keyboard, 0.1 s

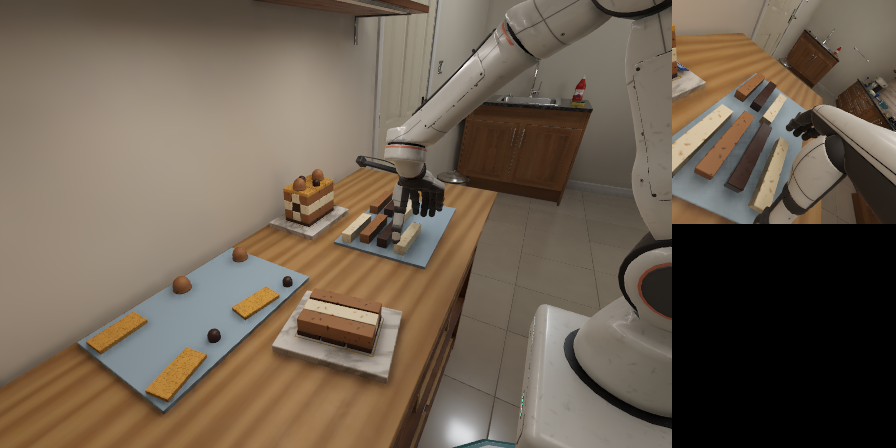R 202 438 820, 2 100 1, 51 -2 86, 136, tips 22 -24 171, 30 157 172, 6 157 173, -18 158 168, -39 151 143. Base. Camera 509, 0 47 88, 100 1 0

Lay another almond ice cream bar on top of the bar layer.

-
